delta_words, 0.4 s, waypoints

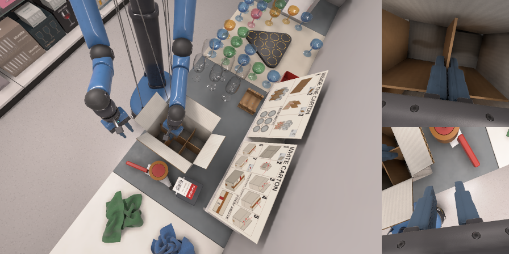R -227 788 237, 22 95 -22, -71 0 -71, 30. L -41 964 268, -15 96 -22, -83 0 56, 6. Base. Camera 1105, 7 94 32, 100 -7 0

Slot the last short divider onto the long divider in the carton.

R right 0 tipaway 0 L down 1 tipaway 0 open 15 B500500500
